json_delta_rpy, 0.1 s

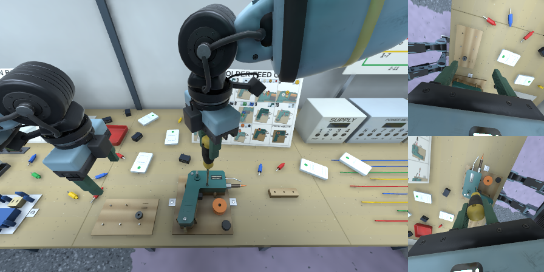R 425 -12 237, 0 -1 -100, -87 -50 0, 31. L 397 235 178, 0 0 -100, 100 0 0, 80. Base. Head 0 45. Camera 200 0 498, 71 0 -71, 0 -100 0

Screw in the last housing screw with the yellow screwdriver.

{"right": {"position": {"x": 0.0, "y": 0.1, "z": 2.5}, "rotation": {"roll": 0.1, "pitch": 0.0, "yaw": -2.6}, "grip": 0.00}}
